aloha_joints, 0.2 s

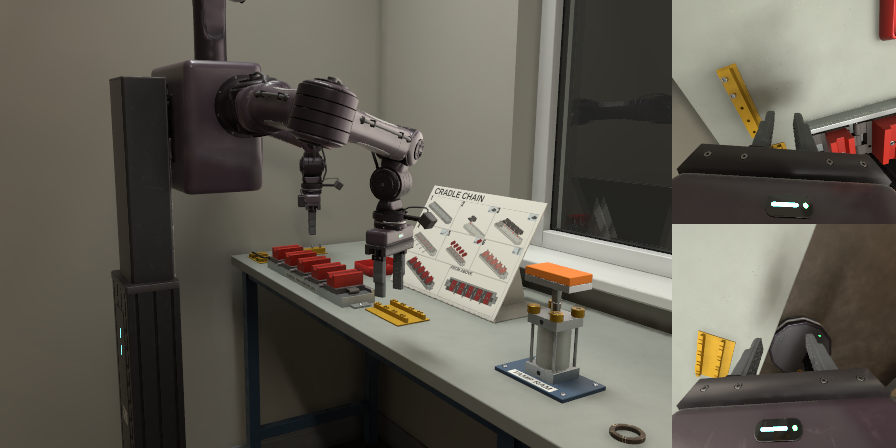R joints 102 98 -118 131 -79 -12 7, 283 -369 130, 0 0 -100, -90 -43 0, 59. L joints 90 59 -110 79 -71 4 -92, 507 402 99, 0 0 -100, -40 -92 0, 26. Torso joints 783. Base. Camera -405 -1378 471, 48 86 -17, 87 -49 0
[1.571, 1.024, -1.913, 1.385, -1.232, 0.064, -1.608, 0.23, 1.784, 1.713, -2.058, 2.292, -1.382, -0.206, 0.124, 0.54, 0.783, 0.000, 0.000, 0.000]

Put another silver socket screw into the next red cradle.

[1.544, 0.980, -1.903, 1.191, -1.235, 0.114, -1.566, 0.23, 1.785, 1.712, -2.058, 2.292, -1.382, -0.205, 0.124, 0.54, 0.783, 0.000, 0.000, 0.000]
